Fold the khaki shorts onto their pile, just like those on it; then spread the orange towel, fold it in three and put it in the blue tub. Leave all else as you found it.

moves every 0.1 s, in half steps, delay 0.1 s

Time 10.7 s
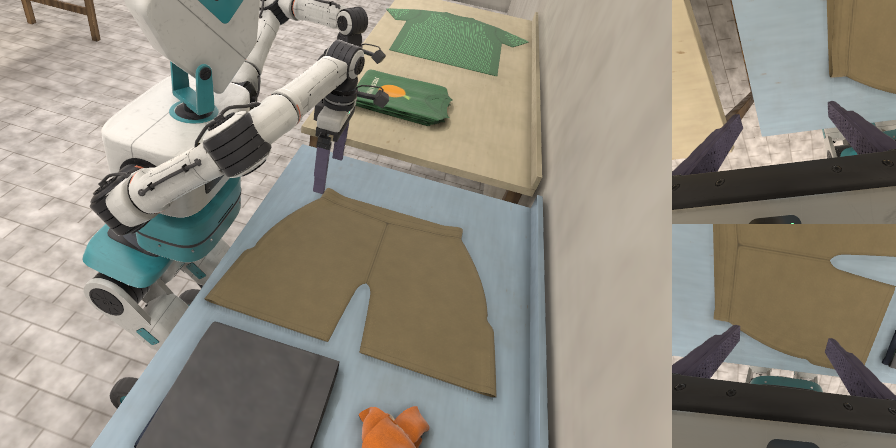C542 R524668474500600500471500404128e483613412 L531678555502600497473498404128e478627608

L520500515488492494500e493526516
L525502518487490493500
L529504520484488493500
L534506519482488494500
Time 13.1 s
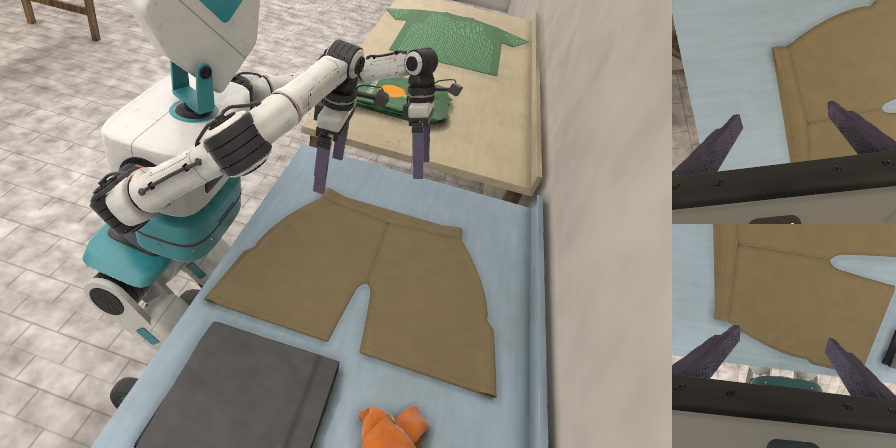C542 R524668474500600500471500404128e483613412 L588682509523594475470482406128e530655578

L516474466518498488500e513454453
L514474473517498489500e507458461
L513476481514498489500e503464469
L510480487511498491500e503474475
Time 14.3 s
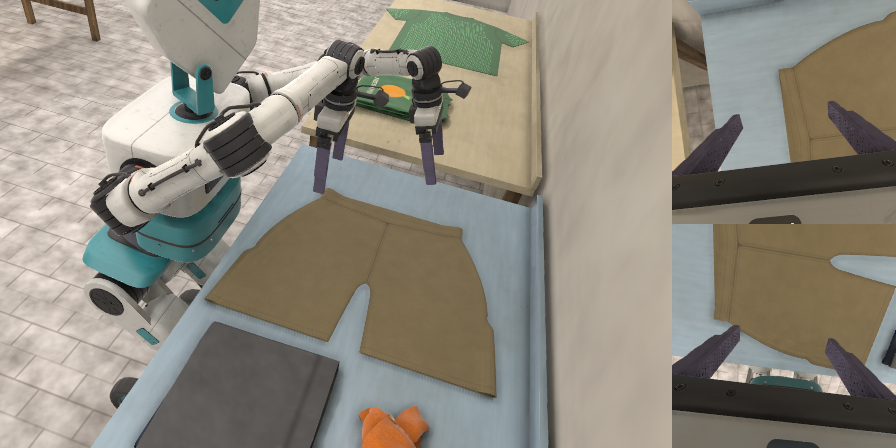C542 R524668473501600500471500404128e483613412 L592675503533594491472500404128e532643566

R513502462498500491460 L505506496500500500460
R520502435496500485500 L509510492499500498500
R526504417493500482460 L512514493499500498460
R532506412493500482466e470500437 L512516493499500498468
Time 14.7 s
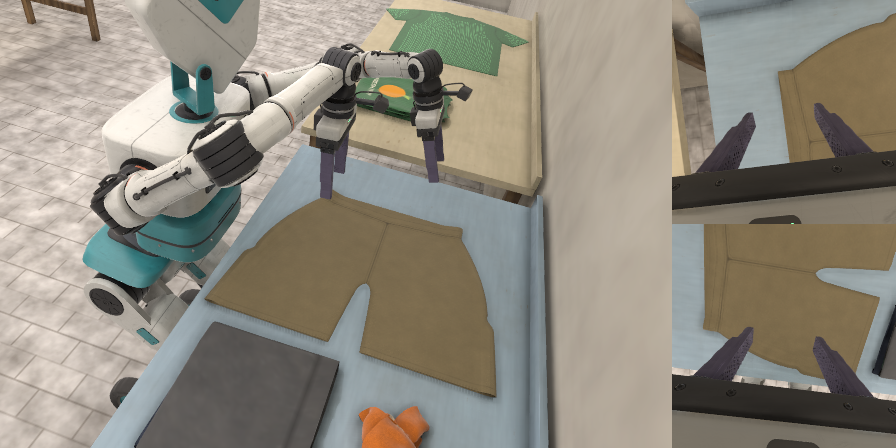C542 R529669458512599497471500404061e479613401 L594678501533594490472500404059e532644565

R535508413494500479500e468502441 L511516491
R537508416494500479500e470508444 L512516490500500497500
R540508419494500479500e474512449 L514516491
R544512424494500479500e478514454 L514518491
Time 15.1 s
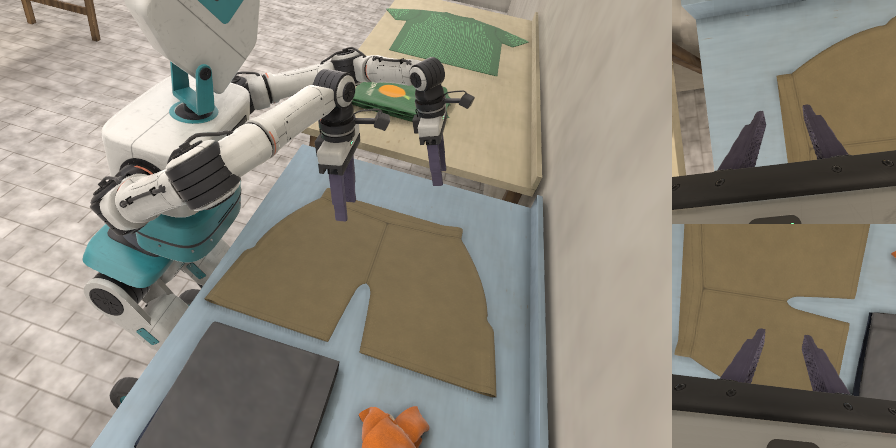C542 R538671440527596492472501404056e473615389 L597681499535593490472500404056e533645563

R547512428492500481500e480516460 L512518493499502498500
R552512434492500481500e486516467 L512518493
R555514440494500479500e490516472 L515518493499500498500
R558518445495500481500e494518477 L515520490
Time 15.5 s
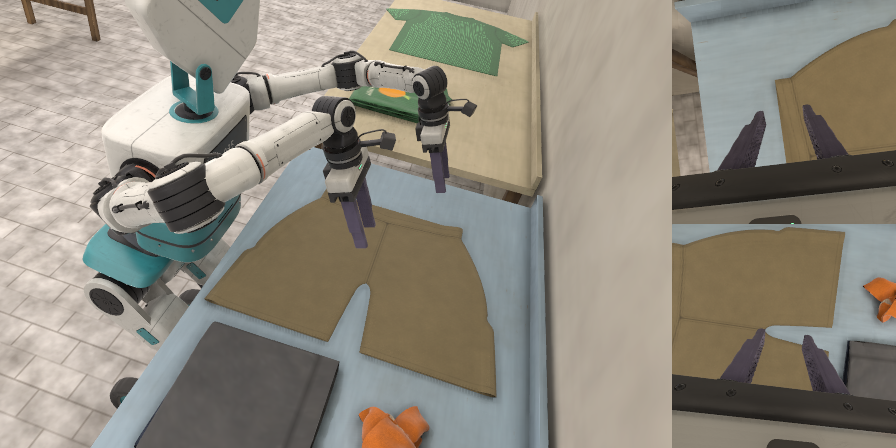C542 R548673427540591488472500404056e470619381 L599685498535593489471500404056e534647562

R558520448495500484500 L512518490500500497500
R539512469497500490500 L508510494
R514504489
hold
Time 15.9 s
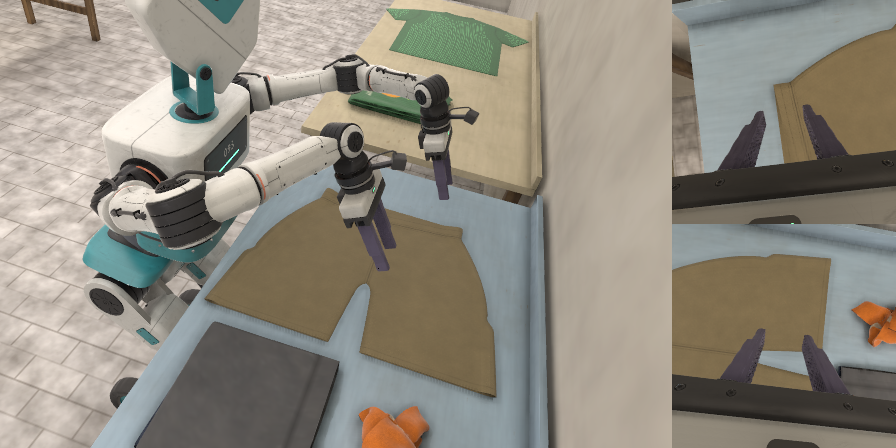C542 R556676420546588487472500404056e470622378 L601687496536592489471500404056e534648561

hold
R526512479498502491500 L507510497
R554526456496502485500 L512518493499500498500
R565536447495500484500 L515522490
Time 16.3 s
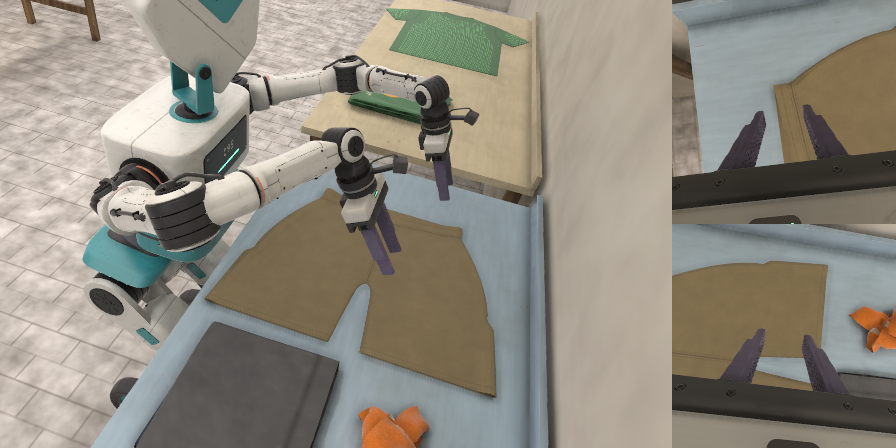C542 R564680414552584484471500404056e470624377 L603690495537592489471500404056e535649561

R565536450495500484500 L515522490499500498500
R565538450496500483500 L515522490
R567540449495500481500 L515522490500500497500
R565538450493500482500e512528493 L515522490500500497500
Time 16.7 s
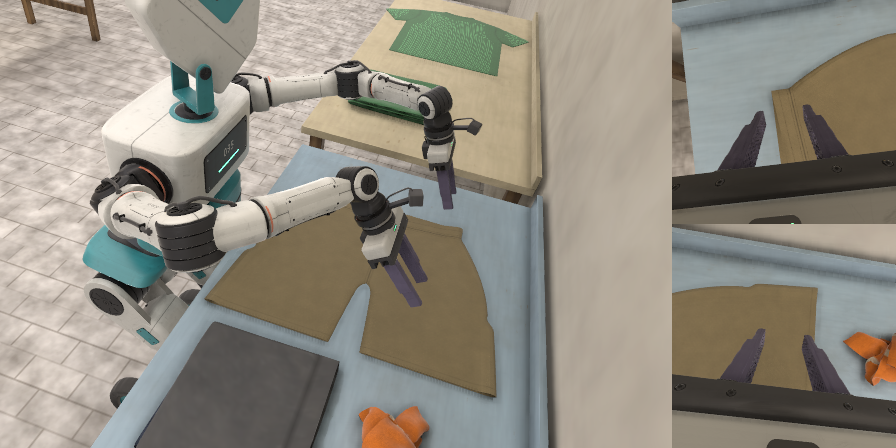C542 R576688404561577482471500404056e473632374 L606694494538592489471500404056e536652558

R565536453495500484500e517528499 L517522492
R567536456496500485500e520530502 L517524492499500498500
R567536459498500488500 L518526491
R568534463498500491500 L518524491499500498500
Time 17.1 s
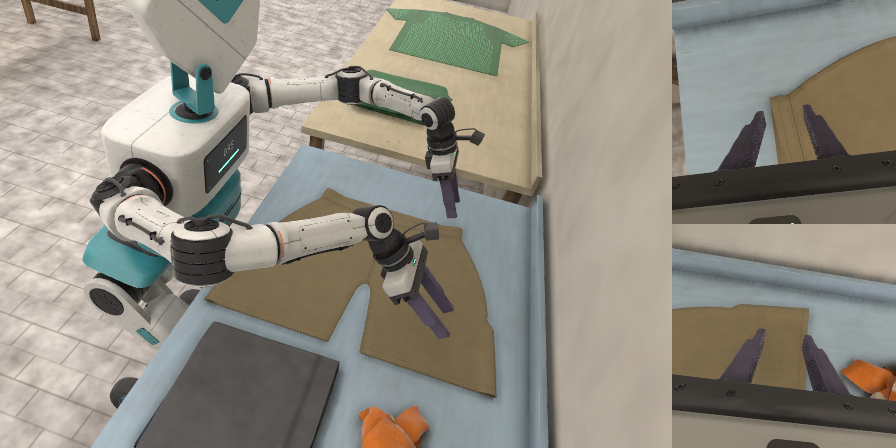C542 R593696393569570479471500404056e478638375 L610700491539591488471500404056e537654556

R570536466498500491500 L517526492499500498500
R572536468498500491500 L519528492
R571536471497500493500 L519526492500500497500
R559528478498500494500 L515522493
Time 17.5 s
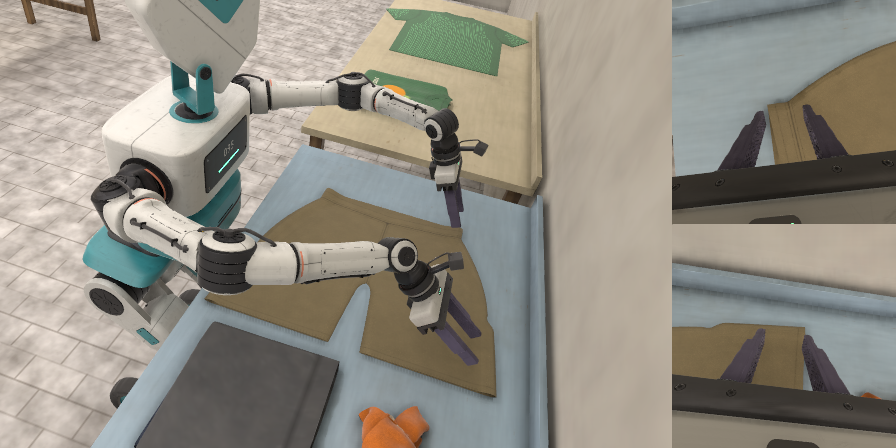C542 R608705386572566478471500404056e487647380 L614706490540591488471500404056e537657553

R541520487498500494500 L510516497
R522508495 L506506498
R507502499
L499500498
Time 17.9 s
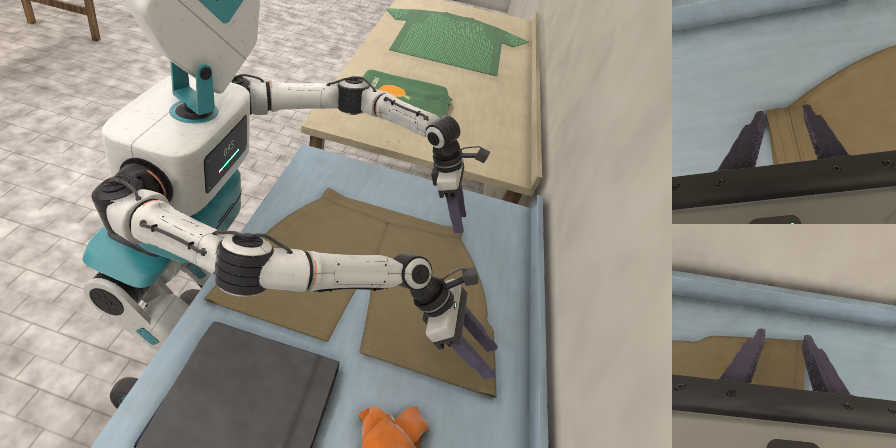C542 R612706385573564478471500404056e490651384 L615707489540591488471500404056e538658552

hold
R502500499
R503504497 L502504499
R506508498 L502508496
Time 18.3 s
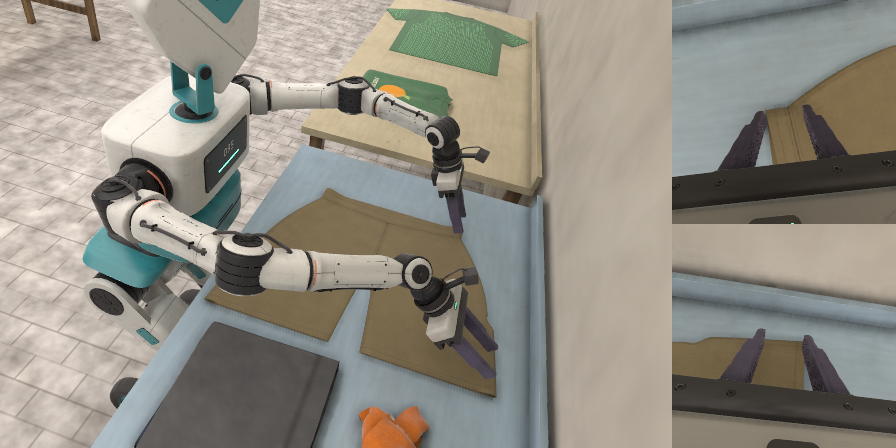C542 R612707385573564478471500404056e490652384 L615707489540591488471500404056e538658552

R511514494 L502514493
R512518493 L504516492
R511520494 L505520493
R509518495 L505520496
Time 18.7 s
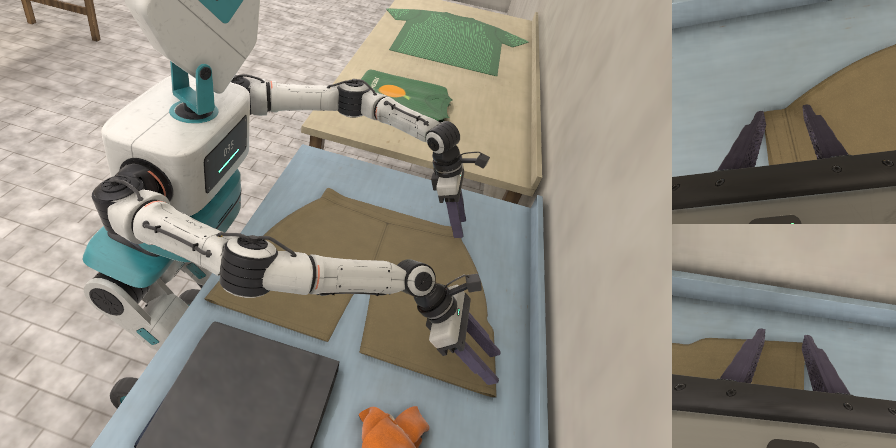C542 R615711383573564478471500404056e492654386 L616712487540591488471500404056e538660550

R507520497 L502520496
R506520498 L502520496
R504522499 L500522497
R503522497 L502522499e500504500
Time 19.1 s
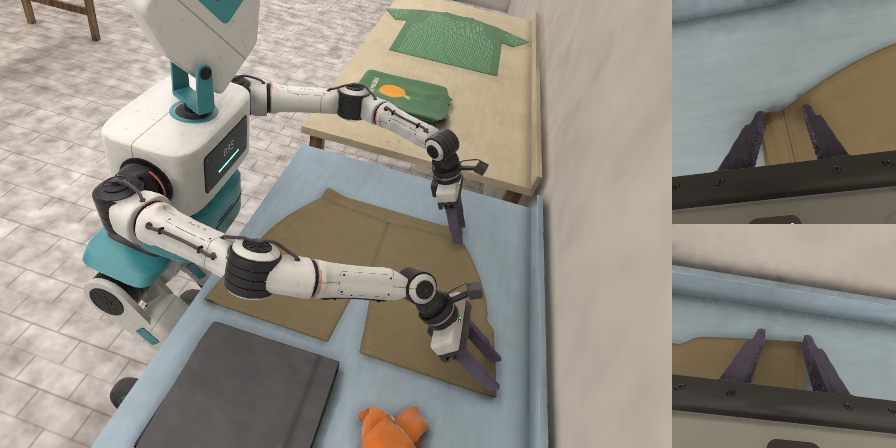C542 R616715383573564478471500404056e493658387 L616716487540591488471500404056e538662549

R503518497 L502518499
R502512499 L500512500
R500508500
hold
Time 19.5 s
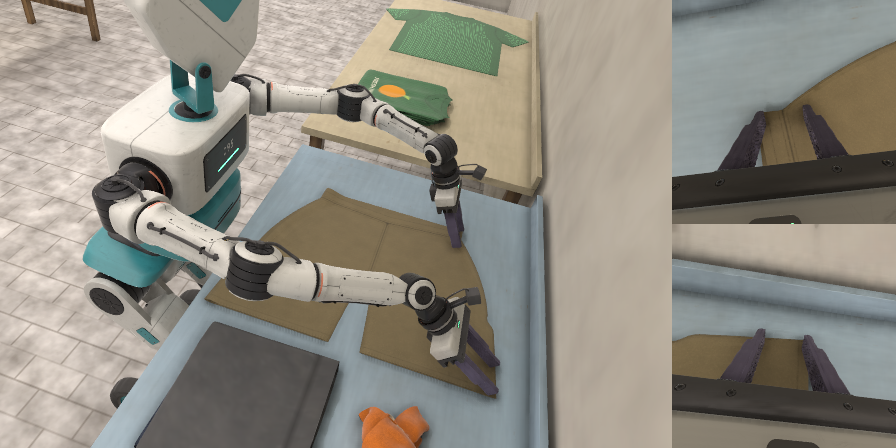C542 R616717383574564478471500404056e494659388 L616718487541591488471500404056e538662550

hold
R500506500501500502491 L499508498498500501491
hold
hold
hold
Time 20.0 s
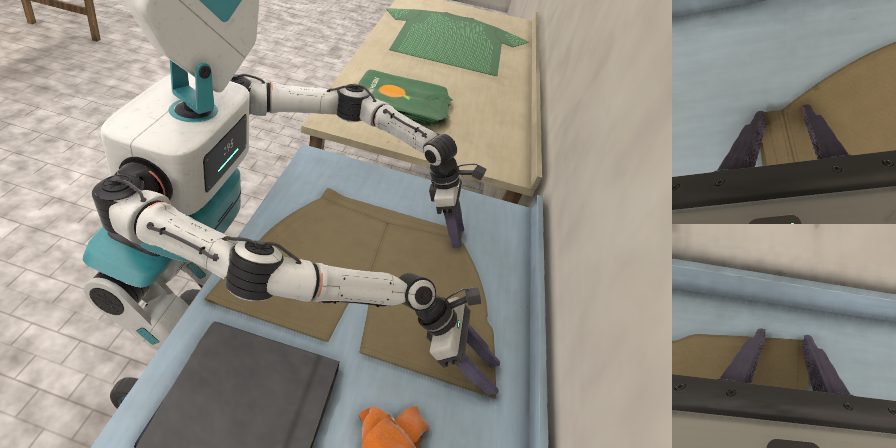C542 R616717383574564478471500404047e494659388 L616718487541590488471500404047e538663550

R500506500501500502491 L500508500501500502491
hold
R500506500500500500496 L500508500498500501496
hold
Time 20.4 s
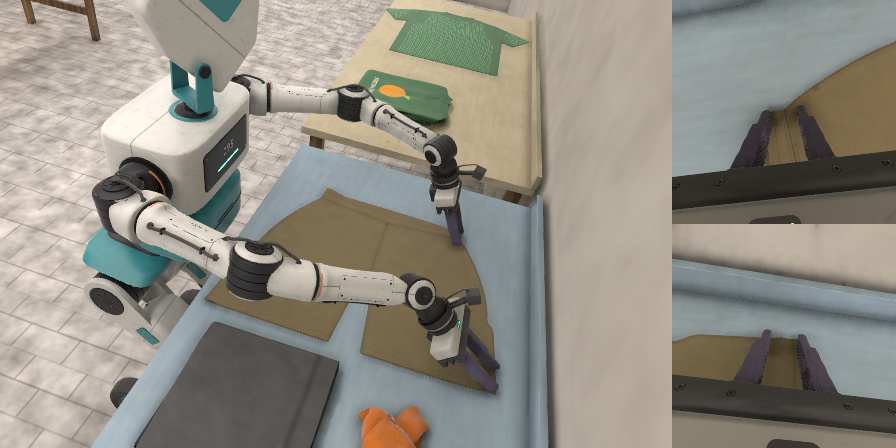C542 R616717383574564478471500404034e494659388 L616718487541590488472500404035e538663550

L500508500500500500497
L500508500501500502500
hold
hold
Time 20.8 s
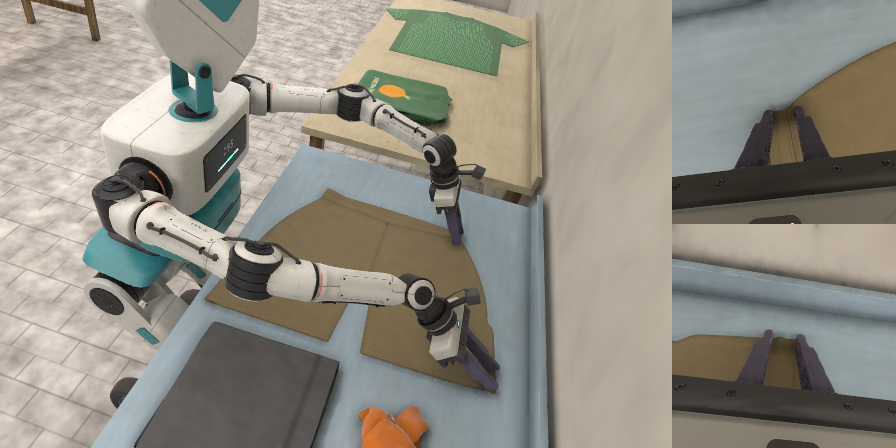C542 R616717383574564478471500404034e494659388 L616718487541590488472500404032e538663550

hold
hold
R500506500501500502491 L499508498498500501491
hold
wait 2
